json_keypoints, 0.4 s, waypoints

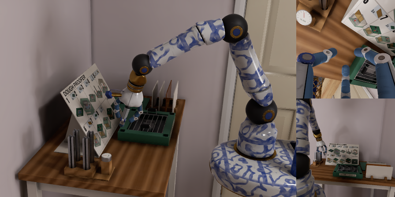R 570 16 176, 27 -21 -94, -10 -98 19, 42, tips 0 -29 146, 25 15 147, -25 15 147. Base. Camera 399 1289 767, 6 -93 -36, -100 -8 4
{"arm": {"points": [536.8, 42.1, 288.7, 572.7, 46.5, 170.2, 566.5, -13.6, 182.1], "thumb": [0.0, -28.7, 146.3], "index": [24.5, 14.7, 147.2], "middle": [-25.1, 14.7, 147.1]}, "base": [0.0, 0.0, 0.000]}

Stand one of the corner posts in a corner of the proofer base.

{"arm": {"points": [613.6, 131.5, 324.7, 657.6, 150.7, 210.5, 651.6, 89.7, 214.5], "thumb": [0.0, -28.8, 146.2], "index": [23.8, 14.9, 147.0], "middle": [-24.9, 14.5, 147.0]}, "base": [0.0, 0.2, 0.000]}
